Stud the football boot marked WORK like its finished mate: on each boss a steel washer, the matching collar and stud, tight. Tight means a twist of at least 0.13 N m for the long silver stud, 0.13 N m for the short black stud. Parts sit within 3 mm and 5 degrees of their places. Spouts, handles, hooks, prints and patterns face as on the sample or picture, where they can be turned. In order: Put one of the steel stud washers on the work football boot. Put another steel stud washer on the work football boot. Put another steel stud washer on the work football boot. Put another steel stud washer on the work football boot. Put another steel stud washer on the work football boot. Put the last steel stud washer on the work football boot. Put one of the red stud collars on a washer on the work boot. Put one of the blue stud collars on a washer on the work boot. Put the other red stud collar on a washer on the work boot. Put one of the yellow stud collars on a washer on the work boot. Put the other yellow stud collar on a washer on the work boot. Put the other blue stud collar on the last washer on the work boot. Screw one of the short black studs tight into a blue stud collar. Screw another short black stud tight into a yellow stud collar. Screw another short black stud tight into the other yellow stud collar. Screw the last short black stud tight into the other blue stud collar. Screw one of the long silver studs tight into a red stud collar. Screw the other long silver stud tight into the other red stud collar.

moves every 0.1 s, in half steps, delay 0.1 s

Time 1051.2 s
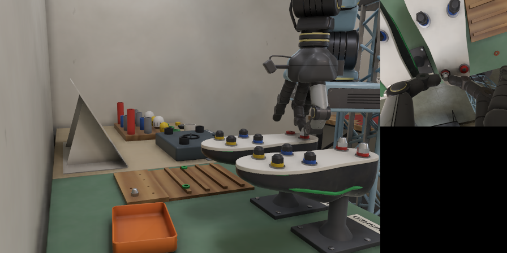C511 R567535424500600500499500600013t500481658i530624657m500518661r470624657e606375483

R474500522
R452500507
R454504492t500504499
R488502481
R525500480
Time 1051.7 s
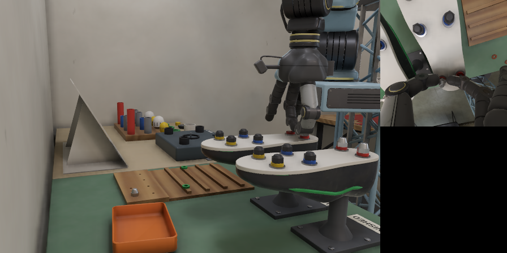C511 R560536423500600500499500600012t500481658i530624657m500516660r470624657e603376482

R546498496t500501500
R546500513
R514500520
R475500520
R452500507
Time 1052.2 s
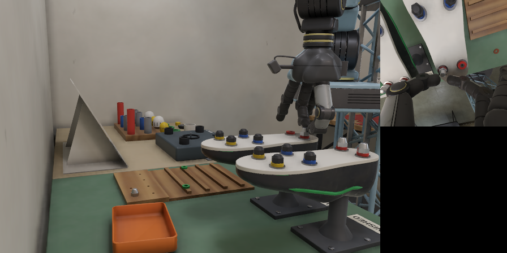C511 R565535425499600500499500600015t500479659i530624657m500517660r470624657e605375484

R453504494
R488502481t500504498
R525500480
R546498496
R550500510t500499500
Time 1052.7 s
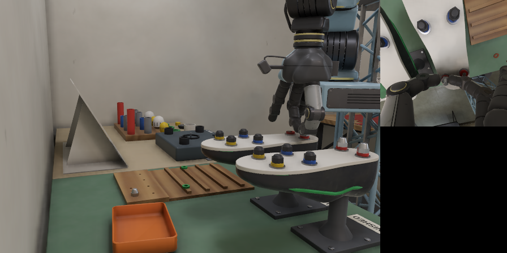C511 R564535423500600500499500600015t500482658i530624657m500520661r470624657e605376482

R531502511t500499500
R512500507m500498499
hold
hold
R481500510
